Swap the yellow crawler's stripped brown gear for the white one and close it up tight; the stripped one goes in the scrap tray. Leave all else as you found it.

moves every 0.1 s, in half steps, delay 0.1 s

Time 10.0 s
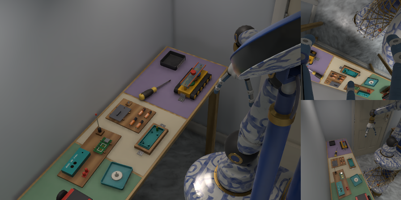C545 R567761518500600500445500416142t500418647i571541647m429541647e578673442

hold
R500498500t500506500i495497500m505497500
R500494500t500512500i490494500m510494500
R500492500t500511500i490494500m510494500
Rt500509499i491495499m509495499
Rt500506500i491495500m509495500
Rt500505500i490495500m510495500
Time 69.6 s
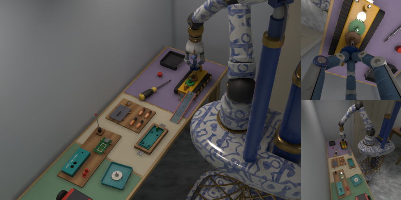C545 R533805613500600500424500565005t500488646i509505646m492505646e566687564

R412498411
R408500407
R408504407
R413506413
R426524425t500508496i492494495m506494496
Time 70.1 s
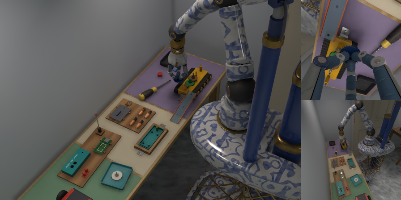C545 R510805591501600501424500565005t500488646i509505646m492505646e554683557

R441554442
R458578460
R477588476t500510496i490492494m508493495
R489582487t500511495i489492493m510492494
R497564495i488491492m510492493
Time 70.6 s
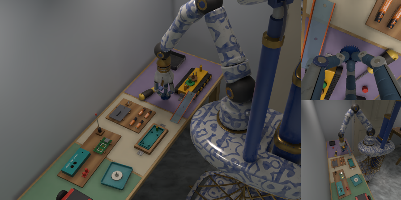C545 R496820577501600500424500565005t500488646i509505646m492505646e539690560

R500544500t500512494
R500530500
R500518500t500508496i493494495m505494496
hold
Rt500508496i492493495m506493496
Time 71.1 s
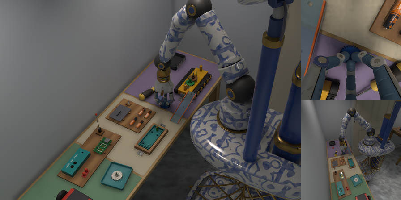C545 R496831576500600500424500565005t500488646i509505646m492505646e531697564

Rt500509496i490492494m508492495
Rt500510495i489491493m510492494
Rt500505498i494496497m505496497
Rt500500499i501500500m499500500
R500502500500498500500t500499500i501501500m499500500
R500500500t500498500i502501500m498501500
R500500500500498500500t500498500i502501500m498501500
R501498502t500497500i503501500m497501500
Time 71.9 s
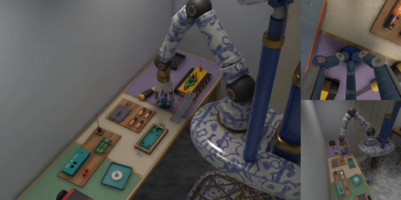C545 R496831576500600500423500564008t500487646i510506646m491506646e531697564

R501492502t500494500i506503500m494503500
R500484500500502500500e516492501
R500468500t500498500e525482497
R501446502500500500500
R505426506
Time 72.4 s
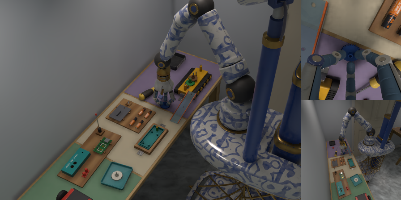C545 R496828576500600500423500564021t500481646i516509646m485509646e534695563

R515412513500498500500
R528416526500496500500
R543436539
R558464554497498499500
R573486569498496501500
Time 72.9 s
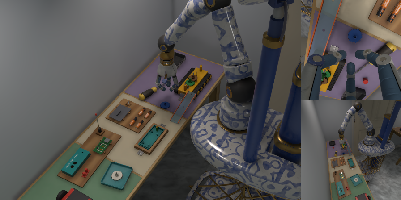C545 R502808581500600501422499563021t500481646i517509646m484509646e549684557

R585498579500496500500
R592500584
R588500580500498500500
R577504572500496500500
R560512555e534518528
